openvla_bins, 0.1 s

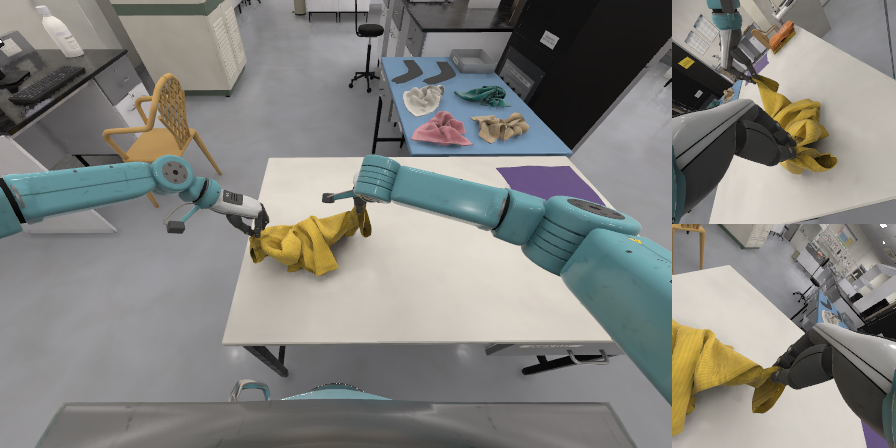R 60 -45 640, -1 59 81, 6 -81 59, 0, tips 15 40 125, 21 51 126, 5 48 126. L -202 20 623, 3 60 80, -98 19 -11, 0, tips 14 -39 125, 22 -50 126, 5 -49 124. Base. Head 0 52. Camera 1447, 0 -62 -79

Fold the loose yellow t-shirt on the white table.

135 126 118 131 124 123 0 128 128 128 128 128 128 128 128 128 128 122 120 129 124 120 0 128 128 128 128 128 128 128 128 128 128 128 128 128 128
